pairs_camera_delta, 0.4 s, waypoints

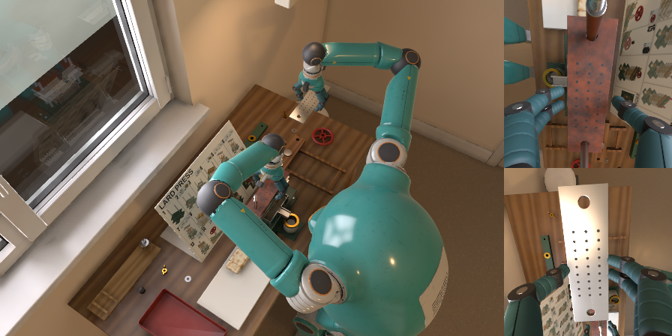R 203 -233 1564, 6 49 87, 84 45 -31, 52, tips 0 -34 145, 12 35 146, -12 35 146. L 57 70 1527, -2 59 81, -85 -44 30, 69, tips 0 44 146, 12 -42 147, -12 -43 147. Base. Camera 1511, -1 -55 -84

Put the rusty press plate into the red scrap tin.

R: position x=+0 y=+0 z=+0 grip=-14 thumb thumb_x=+0 thumb_y=+25 thumb_z=-7 index index_x=+0 index_y=-20 index_z=-4 middle middle_x=+0 middle_y=-20 middle_z=-4 | L: position x=+0 y=+0 z=+0 grip=-14 thumb thumb_x=+0 thumb_y=-8 thumb_z=+0 index index_x=+0 index_y=+8 index_z=+0 middle middle_x=+0 middle_y=+8 middle_z=+0 | base forward=+0 left=+0 turn_left=+0.0
